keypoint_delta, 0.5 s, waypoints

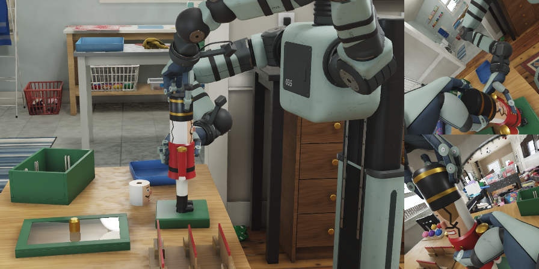R -45 372 1290, 6 25 -97, -100 -1 -6, 51, tips 12 9 104, 17 71 106, 3 72 105, -11 73 102. L -45 261 1291, 1 100 0, 43 -1 -90, 45, tips 12 -10 104, 20 -68 105, 5 -68 105, -8 -35 49. Base. Camera 530, 0 25 97, 100 0 0

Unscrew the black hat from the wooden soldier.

R500500500485500499515500501t501532492i500481498m500489498r501495501 L501500502522500558478500439t503478496i499509499m500510498r500500499 B500500500
